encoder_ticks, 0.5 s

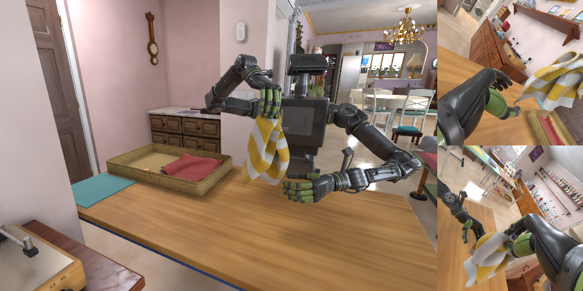R joints 103 27 -64 83 91 -70 -1, 550 -16 1173, 25 15 -96, 50 83 26, 2, tips 15 36 124, 28 52 126, 4 54 125, -13 47 121, -27 49 109. L joints 47 45 -55 95 118 -14 31, 564 63 957, 1 -100 -9, -100 -1 1, 55, tips 15 -12 124, 21 -82 125, 4 -82 126, -13 -82 122, -27 -84 109. Torso joints 347. Base. Camera 1251 157 1295, -84 -44 -31, -46 89 -1
3215,2354,1316,2988,3079,1250,2037,2,15,36,124,28,52,126,4,54,125,-13,47,121,-27,49,109,2583,2560,1419,3132,3387,1883,2396,55,15,-12,124,21,-82,125,4,-82,126,-13,-82,122,-27,-84,109,347,0,0,2048

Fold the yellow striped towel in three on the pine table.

3215,2355,1316,2988,3080,1250,2036,0,19,67,110,19,36,118,5,45,121,-13,46,121,-27,49,109,2663,2536,1298,3136,3323,1969,2493,55,15,-12,124,21,-82,125,4,-82,126,-13,-82,122,-27,-84,109,347,0,0,2048
